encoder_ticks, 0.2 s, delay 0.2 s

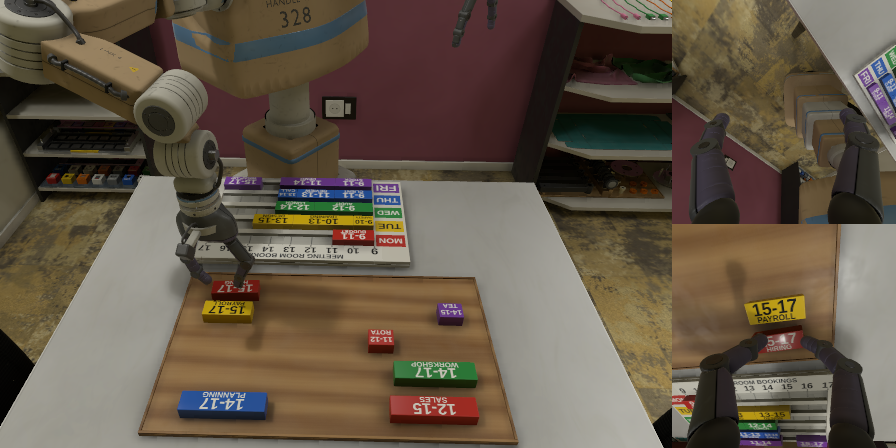R joints 102 75 -119 106 -68 -3 -90, 321 -472 64, 6 4 -100, -87 -49 -7, 38, tips 0 -27 146, 0 27 147. L joints 139 33 -115 117 -75 36 -99, 339 240 292, 0 0 -100, 0 -100 0, 126, tips 0 75 146, 0 -74 147. Torso joints 467. Base. Camera 853 -799 661, -51 59 -63, 75 66 0
3212,2906,699,3258,1279,2019,1028,38,0,-27,146,0,27,147,3627,2418,744,3381,1200,2454,921,126,0,75,146,0,-74,147,467,0,0,2048

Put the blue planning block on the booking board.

3208,2846,685,2994,1266,2104,1297,38,0,-27,146,0,28,147,3632,2418,744,3379,1197,2459,918,126,0,75,146,0,-74,147,464,0,0,2048
